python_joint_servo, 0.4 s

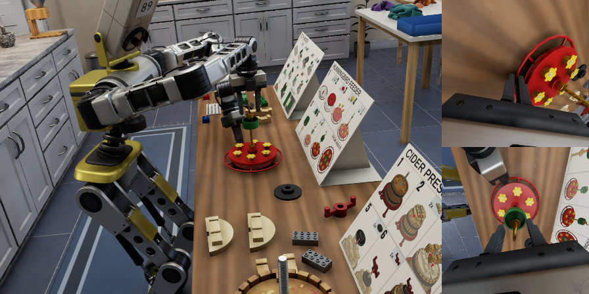R joints 104 2 -91 77 -76 93 -40, 430 62 975, 0 0 -100, 90 43 0, 46. L joints 95 61 -120 130 -116 43 112, 370 146 802, 27 -39 -88, 50 -73 47, 6. Torso joints 337. Base. Camera 688 -1250 1506, -24 86 -44, 97 22 -10
right.servo_j([1.820, 0.030, -1.583, 1.343, -1.328, 1.624, -0.696])
right.gripper.move(0.046)
left.servo_j([1.655, 1.060, -2.089, 2.266, -2.024, 0.743, 1.959])
left.gripper.move(0.006)
torso.move(0.337)
base.move(0.000, 0.000, 0.000)

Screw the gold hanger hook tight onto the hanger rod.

right.servo_j([1.779, 0.033, -1.529, 1.347, -1.380, 1.663, -1.523])
left.servo_j([1.655, 1.060, -2.089, 2.266, -2.025, 0.744, 1.959])
left.gripper.move(0.000)
